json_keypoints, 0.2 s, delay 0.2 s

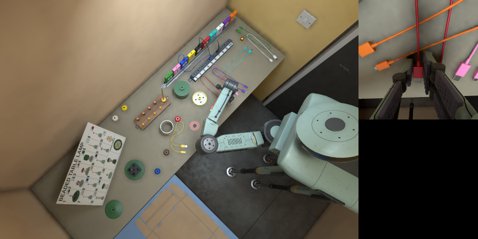R 516 -128 19, -7 2 -100, -30 -96 0, 16. Base. Camera 564 418 1440, 10 -21 -97, -87 -49 1
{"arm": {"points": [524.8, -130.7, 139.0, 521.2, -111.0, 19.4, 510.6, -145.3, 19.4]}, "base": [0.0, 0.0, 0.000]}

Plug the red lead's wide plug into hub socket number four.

{"arm": {"points": [525.0, -130.8, 152.0, 520.2, -114.4, 32.4, 511.6, -142.0, 32.4]}, "base": [0.0, -0.1, 0.000]}
